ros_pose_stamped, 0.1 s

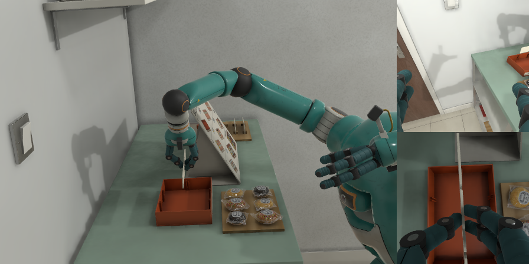R 567 -260 145, -12 -39 -91, -96 27 1, 0, tips 0 -8 145, 12 7 146, -12 7 146. L 404 302 313, 83 -42 -35, -49 -86 -14, 126, tips 0 75 145, 12 -74 147, -12 -74 147. Base. Camera 839 1078 671, -22 -93 -30, -97 25 -6
right_pose: {position: {x: 0.5666, y: -0.2599, z: 0.1452}, orientation: {x: 0.591, y: -0.780, z: 0.121, w: 0.168}}
right_gripper: {position: 0.0000}
right_thumb: {thumb_x: 0.0000, thumb_y: -0.0076, thumb_z: 0.1447}
right_index: {index_x: 0.0115, index_y: 0.0073, index_z: 0.1463}
right_middle: {middle_x: -0.0115, middle_y: 0.0071, middle_z: 0.1462}
left_pose: {position: {x: 0.4042, y: 0.3017, z: 0.3134}, orientation: {x: 0.784, y: -0.250, z: 0.561, w: 0.091}}
left_gripper: {position: 0.1261}
left_thumb: {thumb_x: 0.0000, thumb_y: 0.0752, thumb_z: 0.1454}
left_index: {index_x: 0.0115, index_y: -0.0741, index_z: 0.1465}
left_middle: {middle_x: -0.0115, middle_y: -0.0741, middle_z: 0.1465}
base: {forward: 0.0000, left: 0.0000, turn_left: 0.000}

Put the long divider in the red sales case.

right_pose: {position: {x: 0.5665, y: -0.2598, z: 0.1429}, orientation: {x: 0.591, y: -0.780, z: 0.122, w: 0.168}}
right_thumb: {thumb_x: 0.0000, thumb_y: 0.0050, thumb_z: 0.1380}
right_index: {index_x: 0.0115, index_y: -0.0029, index_z: 0.1416}
right_middle: {middle_x: -0.0115, middle_y: -0.0029, middle_z: 0.1420}
left_pose: {position: {x: 0.4042, y: 0.3016, z: 0.3133}, orientation: {x: 0.784, y: -0.250, z: 0.561, w: 0.091}}
base: {forward: -0.0001, left: -0.0002, turn_left: 0.000}
